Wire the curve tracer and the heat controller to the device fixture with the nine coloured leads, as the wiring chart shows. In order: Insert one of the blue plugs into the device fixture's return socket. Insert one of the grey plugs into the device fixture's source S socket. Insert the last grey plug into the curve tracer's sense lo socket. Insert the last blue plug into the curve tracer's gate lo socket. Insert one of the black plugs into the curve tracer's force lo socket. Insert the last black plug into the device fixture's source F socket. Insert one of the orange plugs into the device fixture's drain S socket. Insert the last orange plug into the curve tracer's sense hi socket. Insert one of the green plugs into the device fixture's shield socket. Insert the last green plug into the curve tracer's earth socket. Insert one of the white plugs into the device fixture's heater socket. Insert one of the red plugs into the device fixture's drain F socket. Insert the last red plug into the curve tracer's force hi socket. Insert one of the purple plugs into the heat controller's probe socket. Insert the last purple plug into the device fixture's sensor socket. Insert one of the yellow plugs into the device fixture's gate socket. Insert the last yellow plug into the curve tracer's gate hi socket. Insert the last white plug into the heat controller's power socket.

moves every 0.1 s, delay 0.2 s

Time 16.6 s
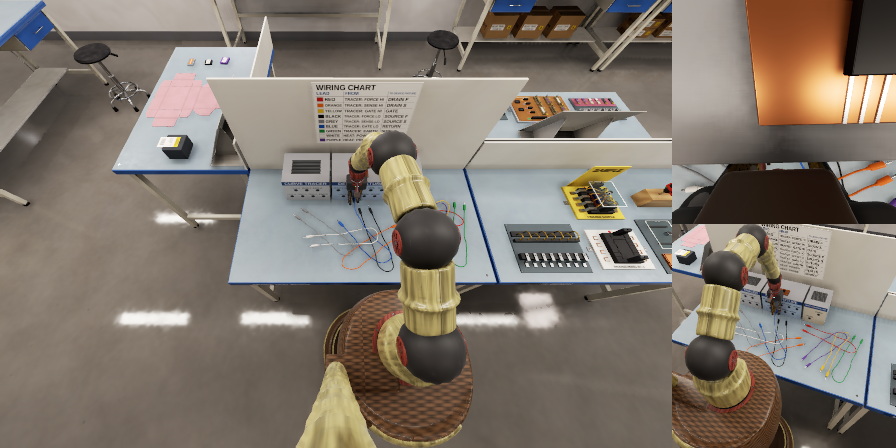C564 R523758411500600501600500501026e533605344 E500563

R485475475500497501500
R472480475500491500500
R459488484500482499500
R452495493499475500500
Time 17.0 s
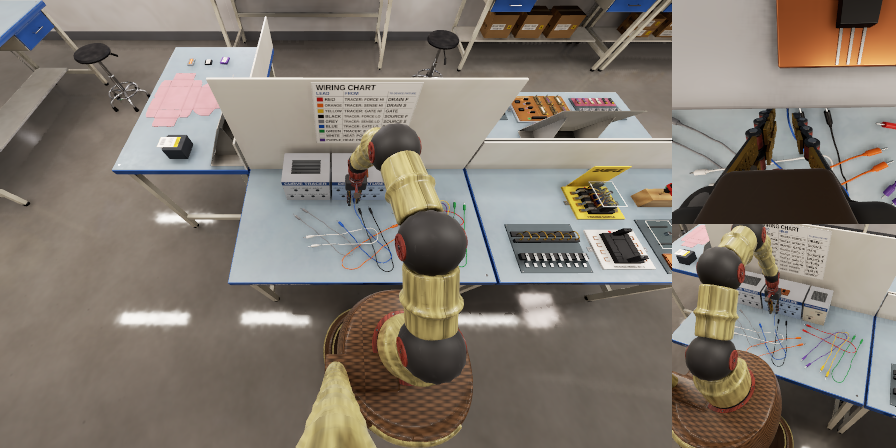C564 R518749403499600501600501505026e528594339 E500563

R450498498499473500500
R450498499499472500500
R450497498500472501500
R451497497500473501500
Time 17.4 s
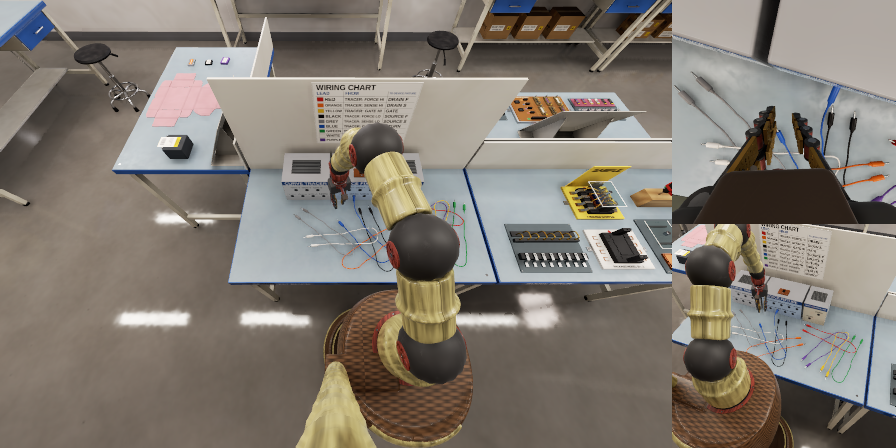C564 R498747401500600500591499540026e516596337 E500563

R451498498500473501500
R453501498500476500500
R457503499500482500500
R467505498500489501500
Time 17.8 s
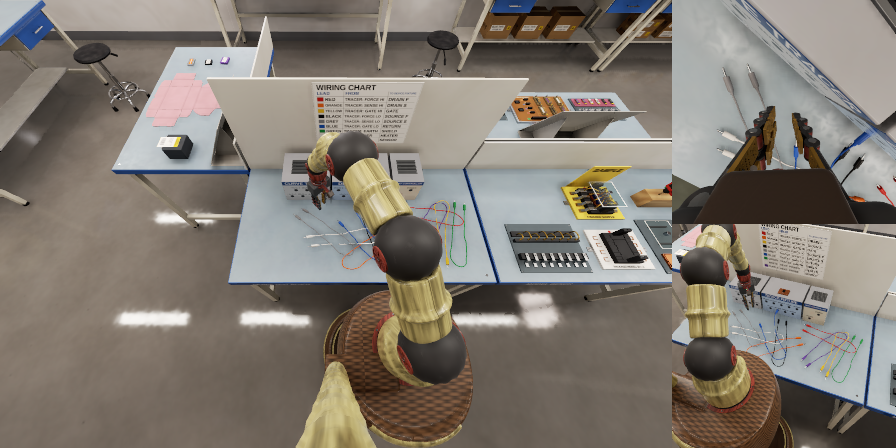C564 R476747401500600500568500574026e505601335 E500563

R479505499
R491504499500499501500
hold
R500498499
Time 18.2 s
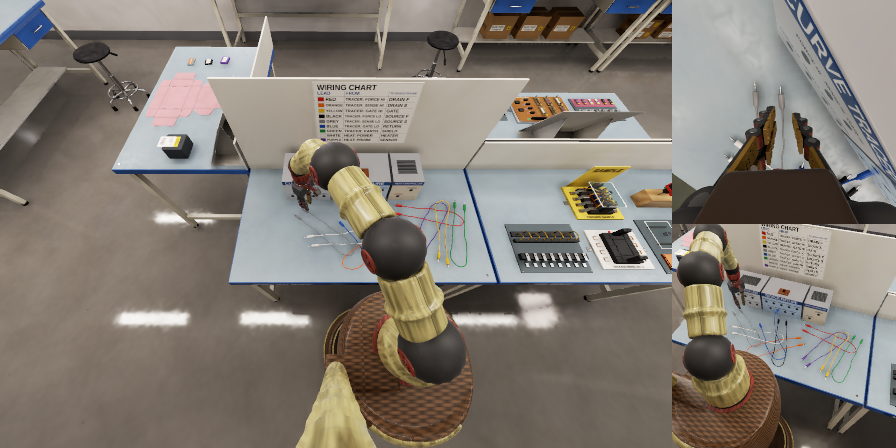C564 R464750400501600500557500582026e500606335 E500563

hold
hold
hold
R502508498501499500495
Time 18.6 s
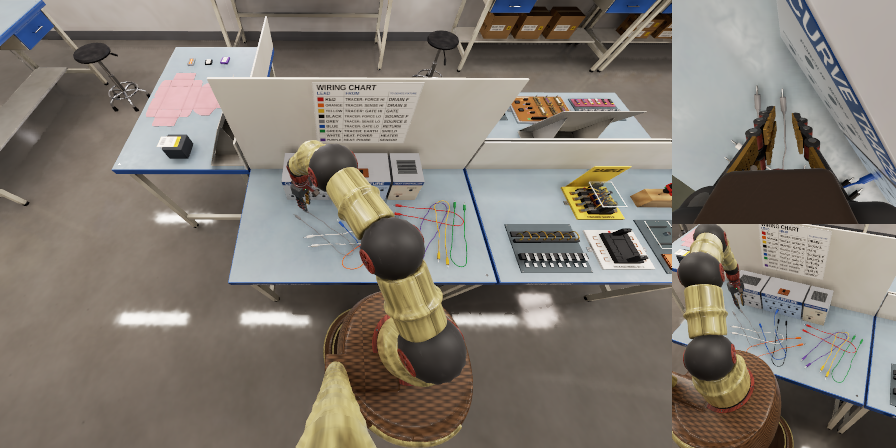C564 R463750400500600499557500582026e499606335 E500563

R504518496
R504526495500499500500
R503527498500499501500
R503524497
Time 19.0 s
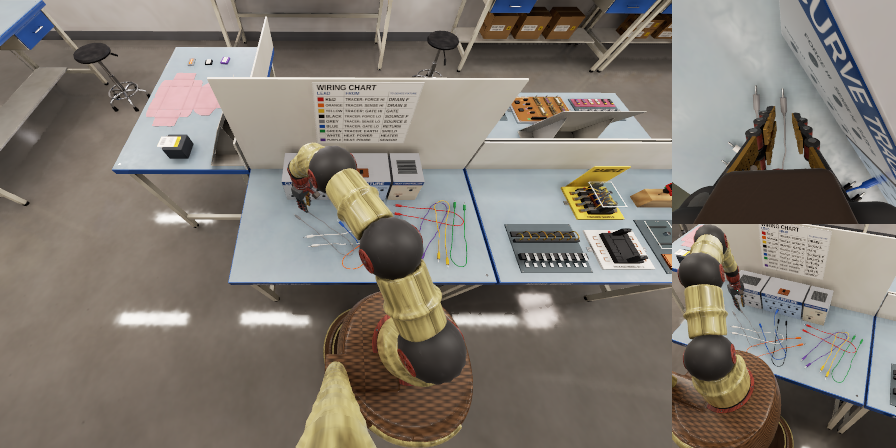C564 R464756400500600500556500583026e499611336 E500563

R502516498
R501506499
hold
R501500498500500500478
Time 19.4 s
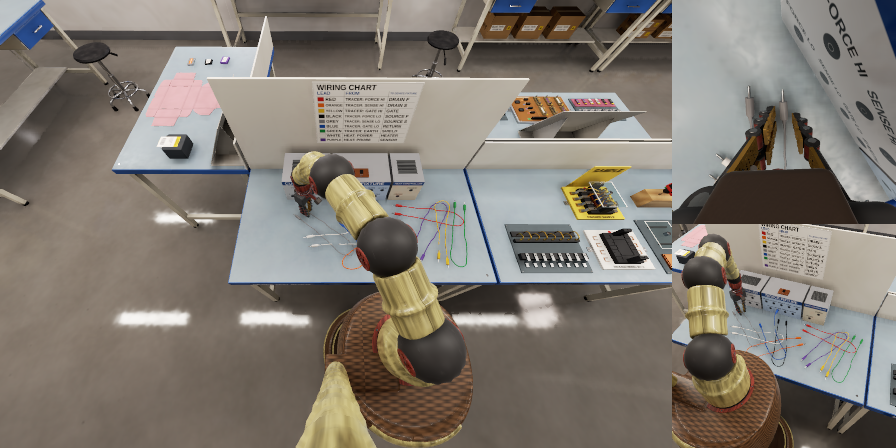C564 R464765399500600500555500583025e498617337 E500563

hold
R501500498
hold
hold
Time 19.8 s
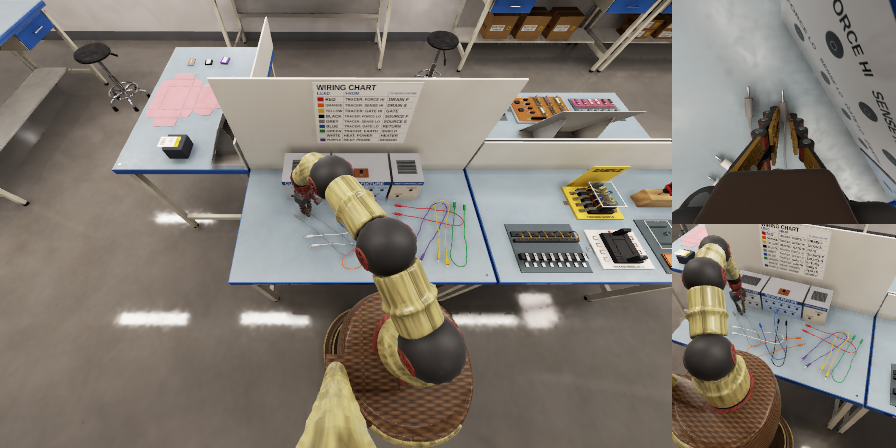C564 R464765399500600500555500583012e498618337 E500563

hold
hold
hold
hold
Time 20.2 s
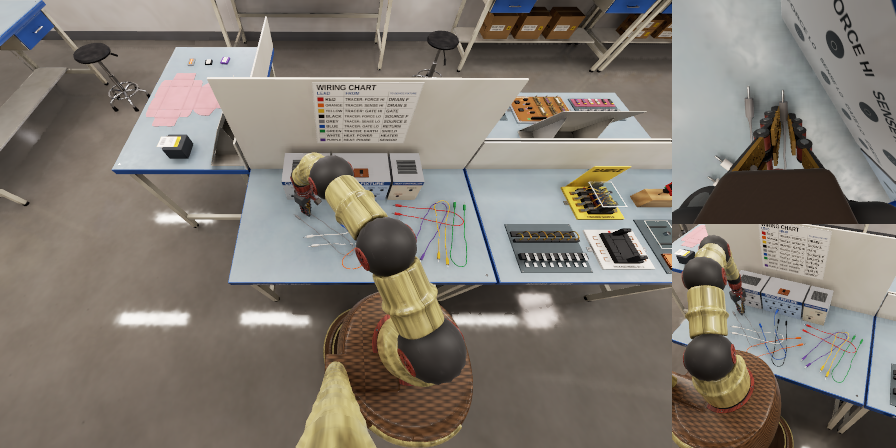C564 R464765399500600500555500583011e498618337 E500563

hold
R502489498
R505478498500501500500
R514468498501508500500
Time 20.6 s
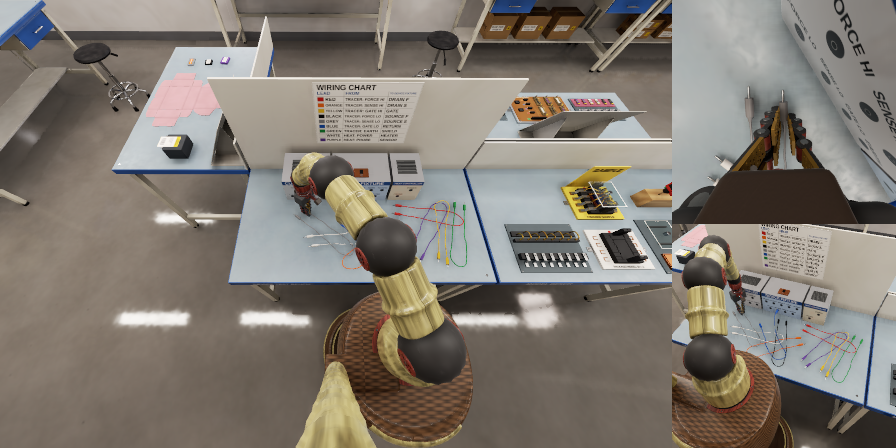C564 R464764399500600500555500583011e498616337 E500563

R526467495500516500500
R536474494500523501500
R542483494499528501500
R544491494500530500500
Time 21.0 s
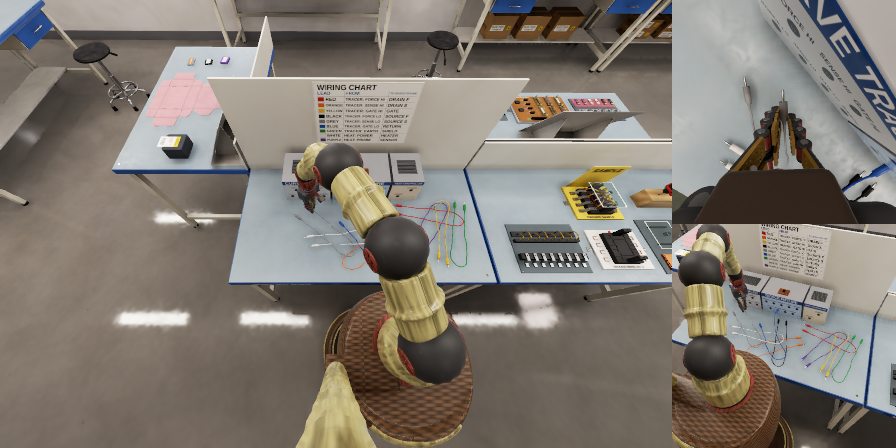C564 R474752398499600501572500570011e505603335 E500563

R544494494500530500500
R544498493500530500500
R544500493500530500500
R545505496500526499500
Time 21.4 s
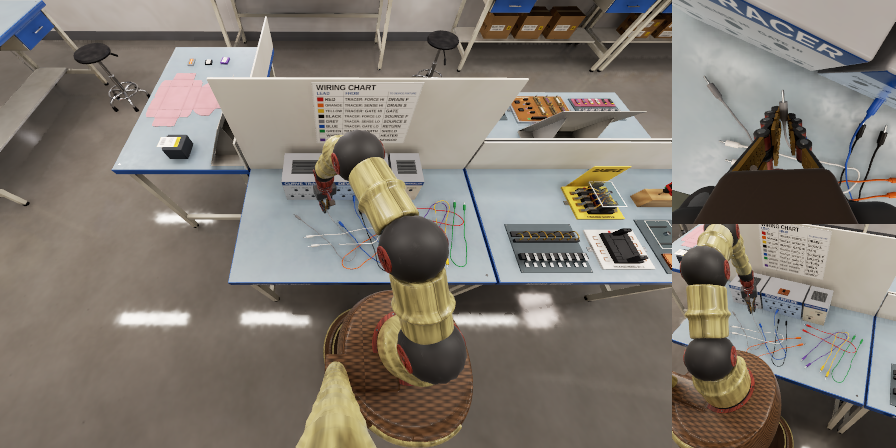C564 R492750395498600502595501531011e515596335 E500563

R543509501501521499500
R530514511500512499500
R514514520500504500500
R504510520
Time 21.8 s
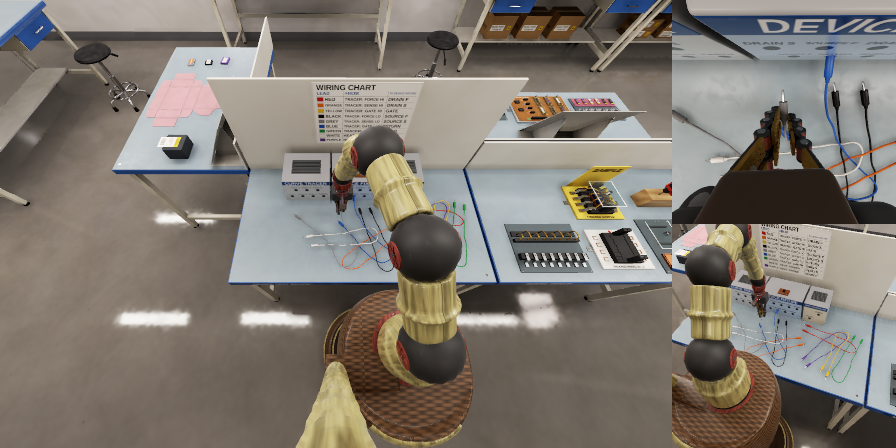C564 R508755397499600502600501501011e523598339 E500563

R501504514
R500498507
R501497501501500500500
hold
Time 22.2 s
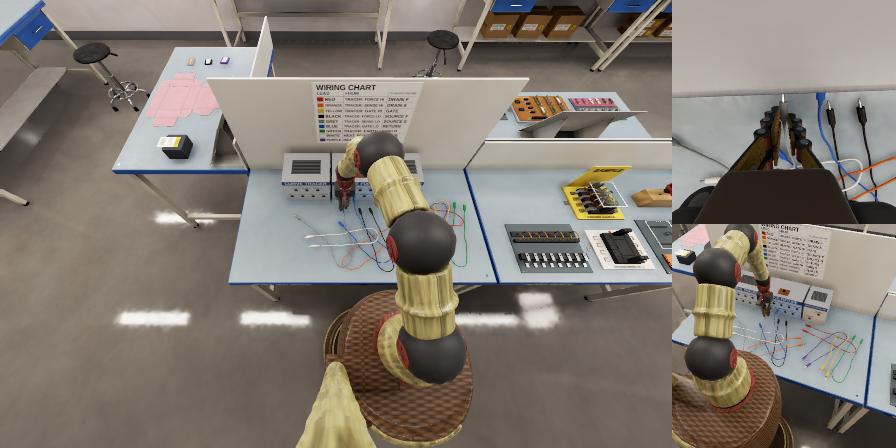C564 R510758403500600502600500500011e524603341 E500563

hold
R501498499
R501498500
R501498503
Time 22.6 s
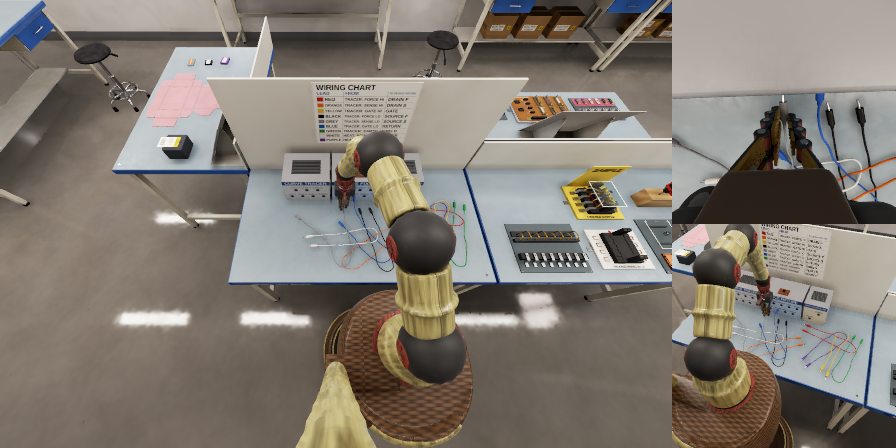C564 R510758403500600502600500500011e524603341 E500563

R501498506499500500500
R501498507
R501497508
R501497507
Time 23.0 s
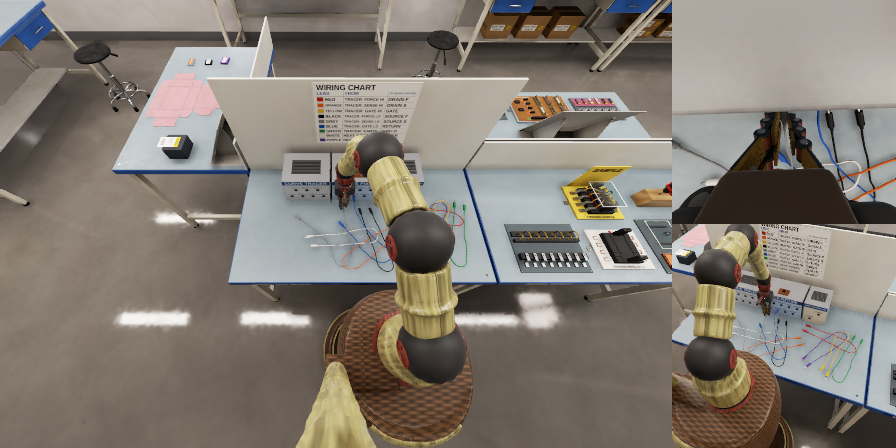C564 R510758406500600501600500500011e524605342 E500563

R501498505
hold
hold
R500497507
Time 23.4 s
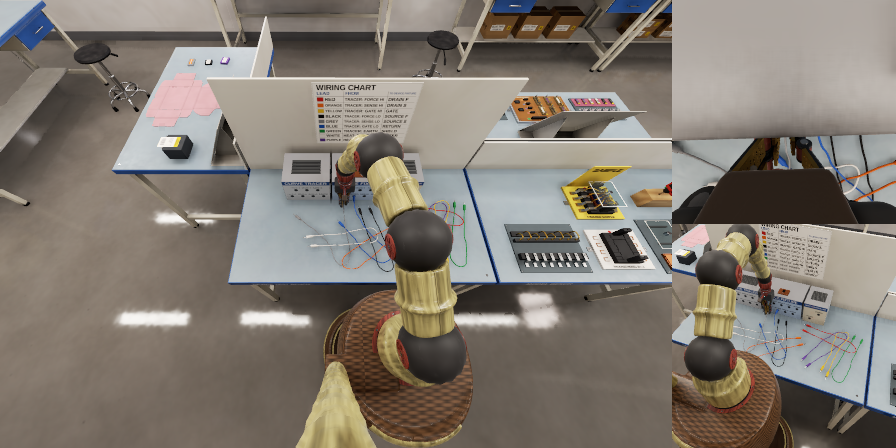C564 R510758408500600501600500500011e525606343 E500563

R500496513
R501494516
R501494515
R500496509
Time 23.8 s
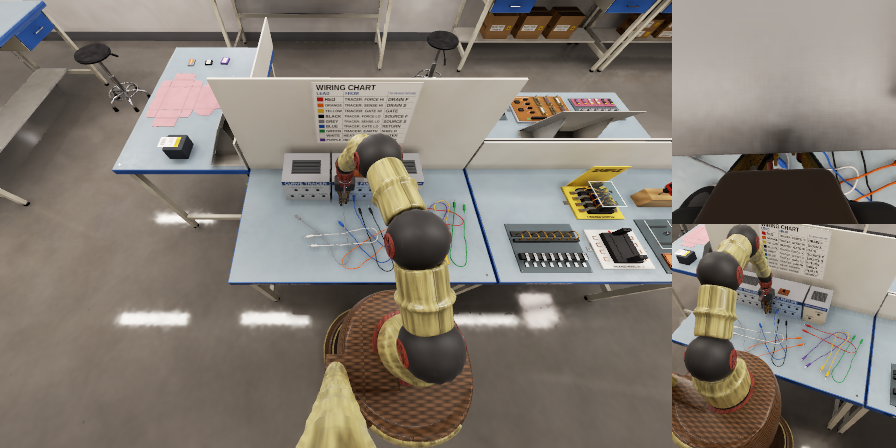C564 R510758411500600499600500501011e525608345 E500563

R500498500
R500499499
hold
hold
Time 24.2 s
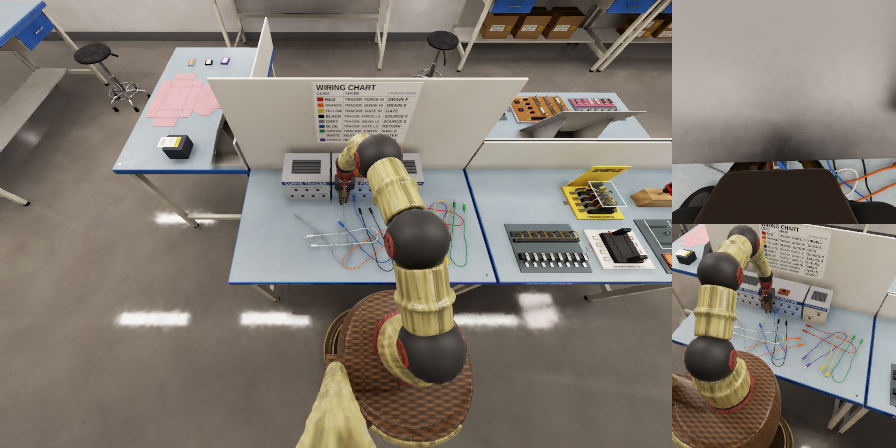C564 R510758411500600501600500500010e525608345 E500563

R501498499501500500515
hold
hold
hold
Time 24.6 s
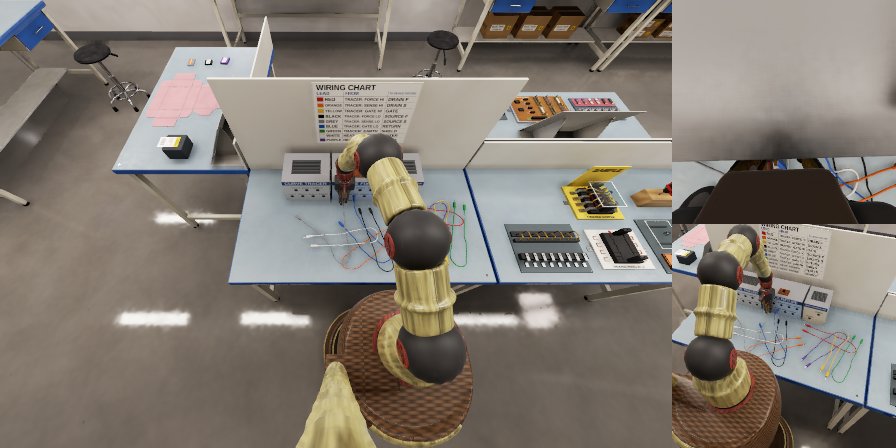C564 R510758411500600502600500501010e525607344 E500563

hold
hold
hold
hold
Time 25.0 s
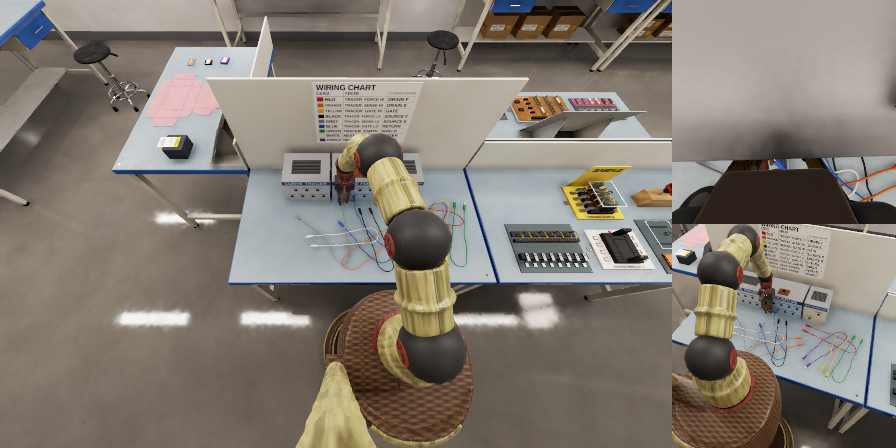C564 R510758411500600502600500500026e525607344 E500563

R501493496
R501484492
R496477484500499500500
R489476473499498500500
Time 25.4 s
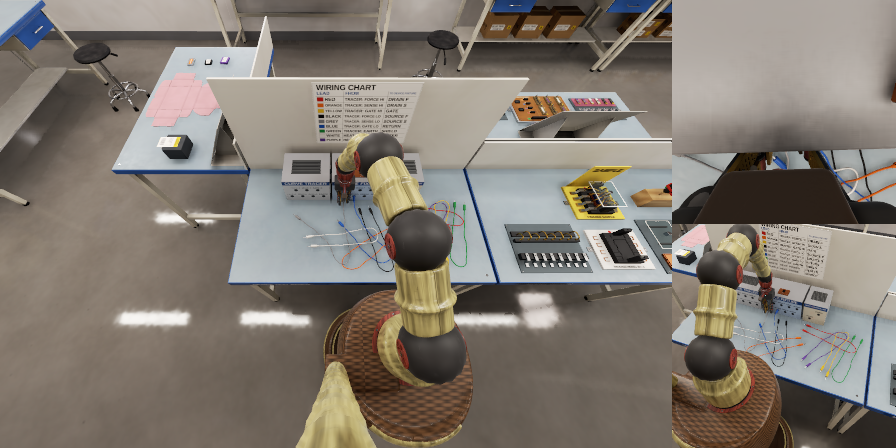C564 R510755409500600502600500500026e525604342 E500563

R477480470499492500500
R464487477500483500500
R455495484499477500500
R452498488499475500500
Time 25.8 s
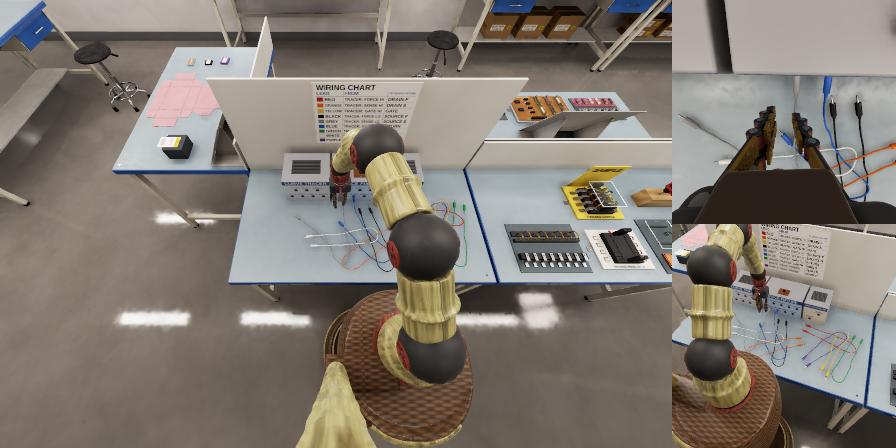C564 R499747400500600502599500514026e519594337 E500563

R453498490499475500500
R453497490499475500500
R453497489500475500500
R453499488500474501500
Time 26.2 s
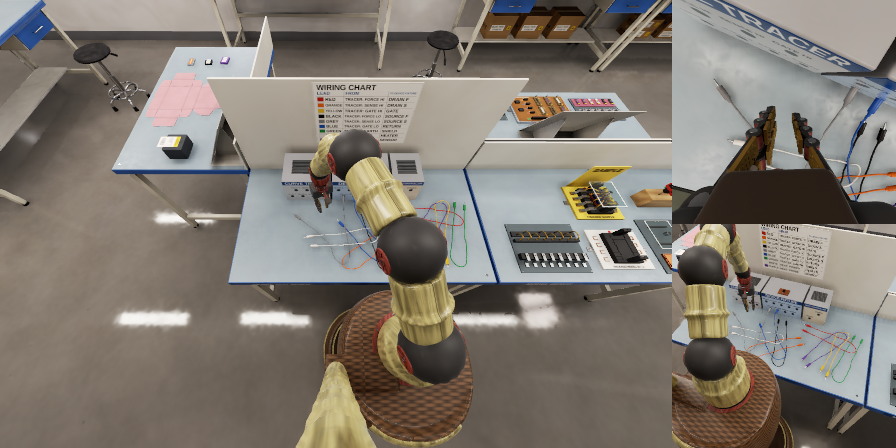C564 R479747395500600500587499549026e507596333 E500563

R456501490500477501500
R462503491499484500500
R470504494500491501500
R481505495500496501500
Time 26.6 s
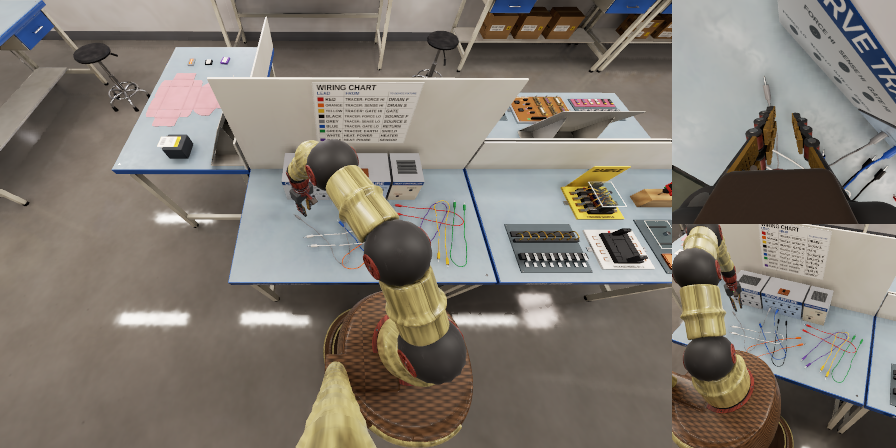C564 R460748391501600500567499575026e497600331 E500563

R491504496
hold
hold
hold
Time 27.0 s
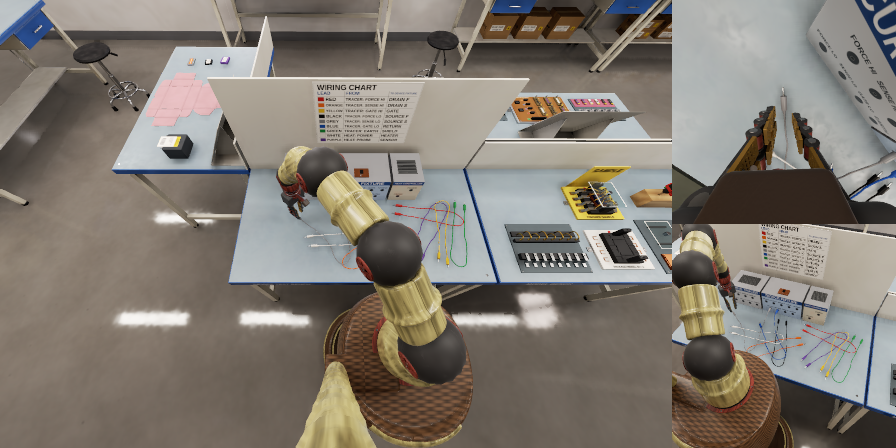C564 R455750390500600500564500577026e494603330 E500563

hold
R502508499500500500495
R503518498500499500500
R503527497
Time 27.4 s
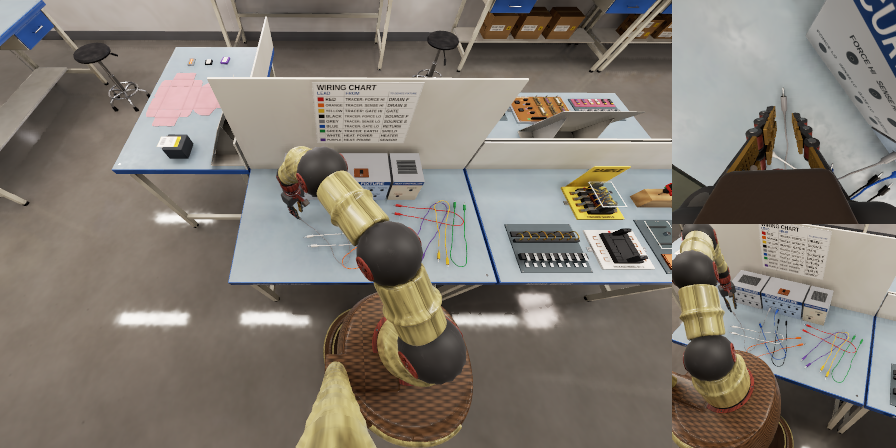C564 R454752390500600500564500577026e493604330 E500563

R502528498
R502523498
R502515499
R501506499
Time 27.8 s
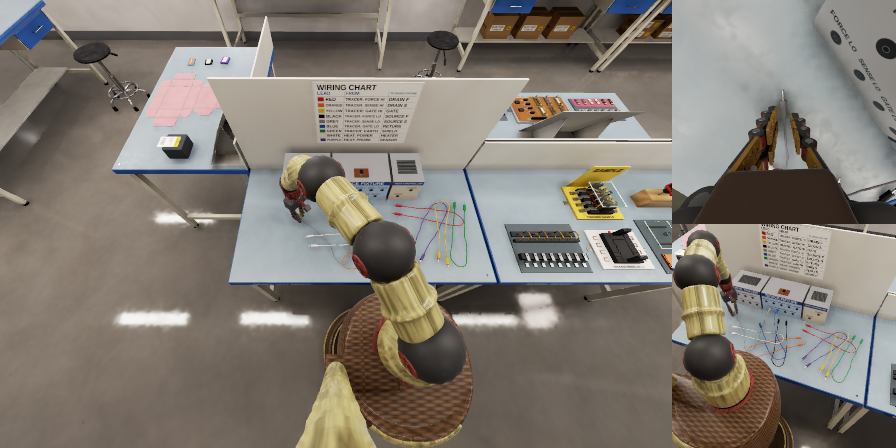C564 R455764389501600499563500578021e492614332 E500563

hold
R501501498500500500490
R501501498500500500490
R502501498500500500490
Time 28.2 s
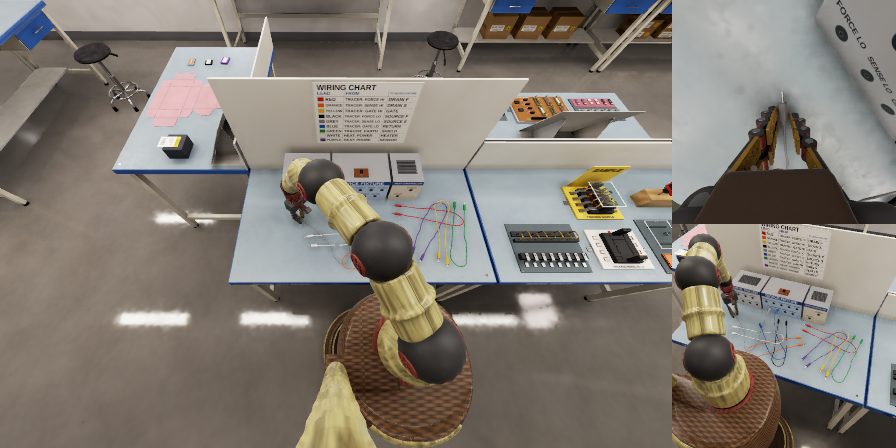C564 R455765390500600500563500578021e492615333 E500563

hold
R502500498500500501484
hold
R501500498
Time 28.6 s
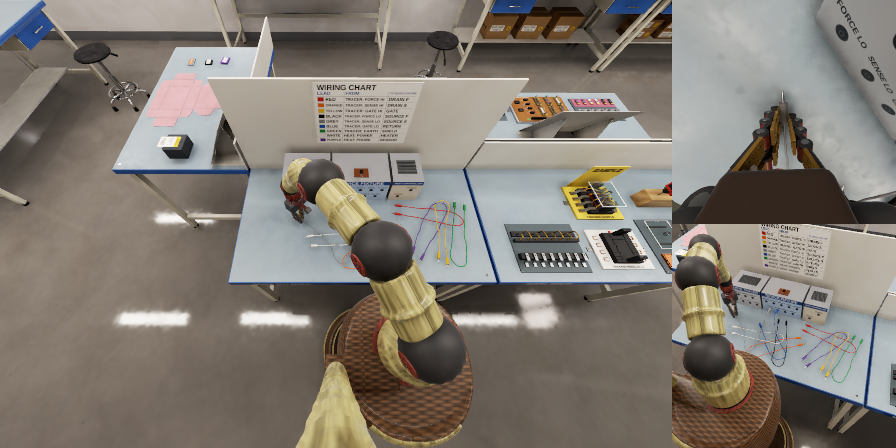C564 R455765390500600500563500578012e492615333 E500563

hold
hold
hold
hold
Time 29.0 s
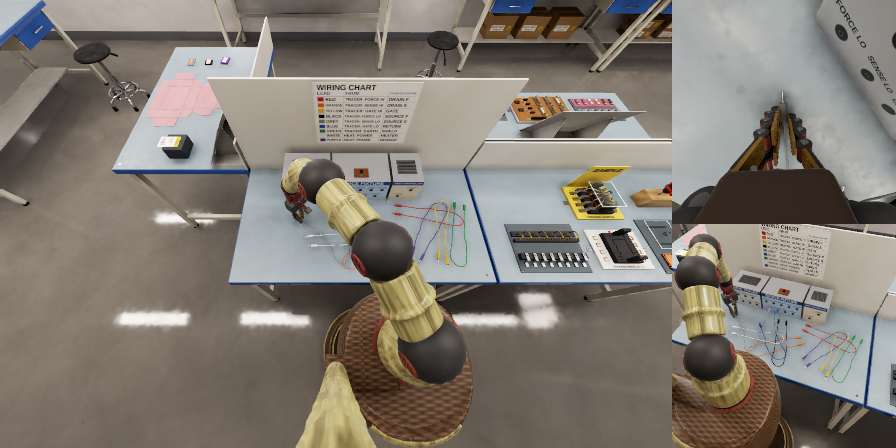C564 R455765390500600500563500577011e492615333 E500563

hold
R501489498
R501479499500502500500
R501475501500515500500
R503478500500530500500
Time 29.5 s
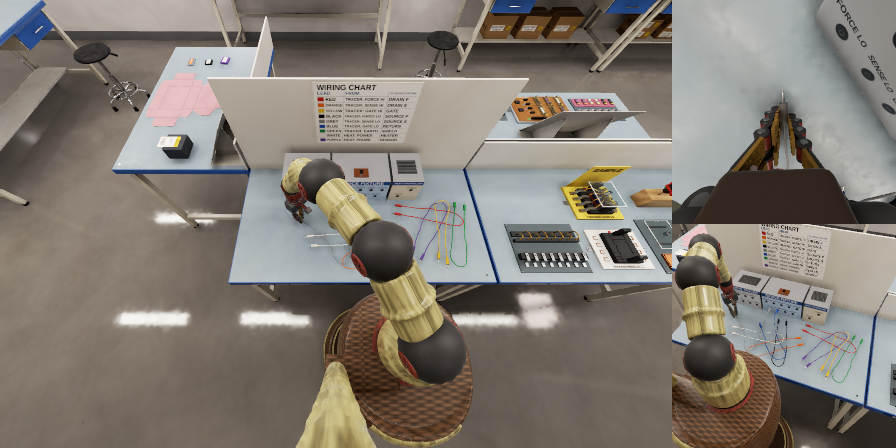C564 R455763389499600500563500577011e493612332 E500563

R504482502500538500500
R504484505500540500500
R505490508499540500500
R505495513500537500500
